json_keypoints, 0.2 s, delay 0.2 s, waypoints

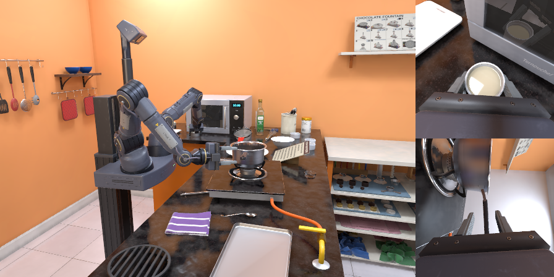R 556 -220 1050, 86 51 -7, -1 15 99, 48. L 66 874 876, -31 63 -71, 90 44 0, 73. Base. Camera 747 -1455 1430, -23 94 -24, 97 24 -1
{"right": {"points": [453.3, -281.5, 1058.4, 556.5, -225.4, 1016.4, 555.9, -215.1, 1083.4]}, "left": {"points": [103.5, 798.2, 960.9, 107.8, 894.5, 875.6, 23.9, 853.5, 876.1]}, "base": [0.0, 0.0, 0.000]}

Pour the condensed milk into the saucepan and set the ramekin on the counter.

{"right": {"points": [453.6, -281.2, 1058.1, 556.8, -225.1, 1016.2, 556.2, -214.9, 1083.3]}, "left": {"points": [106.3, 790.2, 999.7, 109.4, 885.7, 914.7, 30.0, 847.7, 914.7]}}
